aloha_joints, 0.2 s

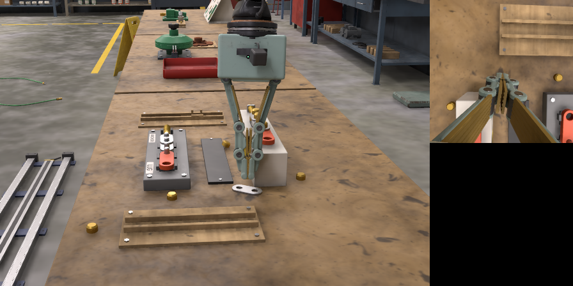R joints 3 52 83 -15 48 104, 921 -121 916, -4 -20 -98, -99 12 2, 0. Torso joints 150. Camera 785 -1058 1303, 8 94 -34, 100 -8 0
[0.060, 0.906, 1.440, -0.269, 0.842, 1.816, 0.00, 0.150]

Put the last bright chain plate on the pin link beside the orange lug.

[0.054, 0.905, 1.458, -0.292, 0.816, 1.839, 0.00, 0.151]
